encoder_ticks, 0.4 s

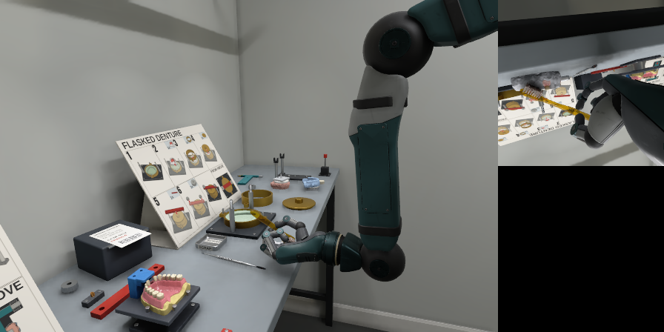R joints -55 102 83 -97 -125, 414 439 82, 86 36 37, -18 88 -44, 1, tips 16 35 106, 24 56 108, 7 45 62. Torso joints 891. Base. Camera -243 558 364, 97 -11 -22, -13 -99 -4
1424,3212,2989,945,624,1,16,35,106,24,56,108,7,45,62,891,0,0,2048

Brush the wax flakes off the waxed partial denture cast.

1432,3221,2974,951,624,0,20,38,104,21,47,101,7,45,63,891,0,0,2048
